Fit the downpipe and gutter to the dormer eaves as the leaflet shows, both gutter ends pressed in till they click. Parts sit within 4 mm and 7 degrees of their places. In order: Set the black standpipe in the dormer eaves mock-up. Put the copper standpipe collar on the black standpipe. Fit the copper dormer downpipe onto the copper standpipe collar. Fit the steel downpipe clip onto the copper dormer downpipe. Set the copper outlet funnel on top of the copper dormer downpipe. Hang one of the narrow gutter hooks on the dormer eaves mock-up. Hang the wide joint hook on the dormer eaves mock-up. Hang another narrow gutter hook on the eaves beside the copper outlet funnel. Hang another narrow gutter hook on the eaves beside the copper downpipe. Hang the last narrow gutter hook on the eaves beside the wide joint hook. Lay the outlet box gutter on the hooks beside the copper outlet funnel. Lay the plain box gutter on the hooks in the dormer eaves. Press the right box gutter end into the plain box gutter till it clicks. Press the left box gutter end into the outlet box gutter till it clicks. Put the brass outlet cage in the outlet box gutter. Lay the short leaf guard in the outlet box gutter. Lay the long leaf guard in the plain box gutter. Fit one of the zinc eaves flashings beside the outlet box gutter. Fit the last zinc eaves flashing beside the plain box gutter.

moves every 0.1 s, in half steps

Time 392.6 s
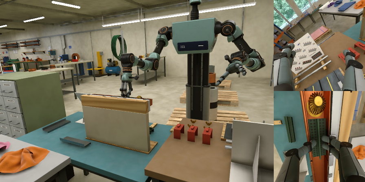C514 R478576526491598480453478414013t500484645i512514645m488515646e525536603 L617550482443539428449551569126t500575645i512426647m488426647e709544576

R501454506t500509497i500493498m500493498
R501462506t500516493i500485495m500487495
R501478506t500500501i500499500m500501500
Rt500494503
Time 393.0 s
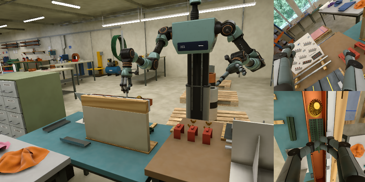C514 R478568527491598480453478414000t500493641i512509644m488508644e524535603 L617550482443539428449551569126t500575645i512426647m488426647e709544576

Ri500507503m500507503
hold
hold
hold
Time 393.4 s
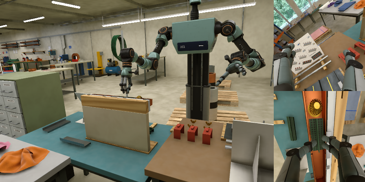C514 R478568527491598481453479414013t500484646i512515646m488515646e524535603 L617550482443539428449551569126t500575645i512426647m488426647e709544576

R514496523502498500500t500496500i500504500m500504500
R528498549504496499500t500494500i500506500m500506500
R542508572
R551522585502498501500
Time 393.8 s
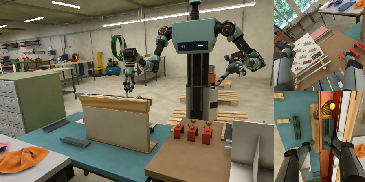C514 R484569537491598482455480413023t500479646i512520646m488520646e526541609 L617550482443539428449551569126t500575645i512426647m488426647e709544576

R551546585503500503500
R546568575501504506500
R541588560500504508500
R536600547498504509500
